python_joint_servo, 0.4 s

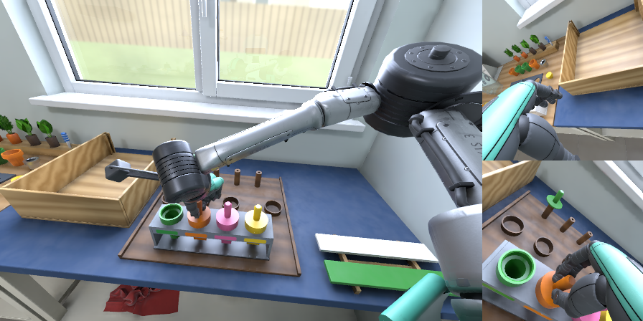R joints 129 33 -116 125 -108 86 -60, 454 -93 125, 4 0 -100, 87 -49 4, 7, tips 15 35 123, 24 57 125, 6 58 124, -10 43 56, -22 42 51. L joints 70 64 -28 111 68 -97 31, 504 316 260, 0 0 -100, -100 0 0, 96, tips 15 12 123, 21 -106 124, 4 -106 125, -13 -107 122, -28 -104 102. Torso joints 229. Base. Head -25 24. Camera 146 -39 453, 76 -39 -52, -42 -90 6
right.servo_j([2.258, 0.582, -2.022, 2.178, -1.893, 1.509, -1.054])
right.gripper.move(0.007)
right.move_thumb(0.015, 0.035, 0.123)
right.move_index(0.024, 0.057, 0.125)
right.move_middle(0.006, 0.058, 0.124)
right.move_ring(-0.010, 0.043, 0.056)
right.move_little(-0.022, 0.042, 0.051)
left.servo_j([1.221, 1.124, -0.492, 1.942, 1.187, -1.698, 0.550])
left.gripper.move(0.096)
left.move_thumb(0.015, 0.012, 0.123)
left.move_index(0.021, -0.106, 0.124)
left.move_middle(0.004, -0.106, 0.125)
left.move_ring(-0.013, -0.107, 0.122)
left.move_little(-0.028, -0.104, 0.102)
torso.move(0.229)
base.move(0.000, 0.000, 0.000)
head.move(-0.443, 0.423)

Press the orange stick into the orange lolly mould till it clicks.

right.servo_j([2.261, 0.586, -2.019, 2.178, -1.882, 1.512, -1.063])
right.gripper.move(0.014)
right.move_thumb(0.015, 0.031, 0.124)
right.move_index(0.024, 0.059, 0.125)
right.move_middle(0.006, 0.063, 0.124)
right.move_ring(-0.010, 0.041, 0.056)
right.move_little(-0.021, 0.042, 0.051)
left.servo_j([1.223, 1.122, -0.492, 1.942, 1.187, -1.700, 0.549])
head.move(-0.441, 0.424)
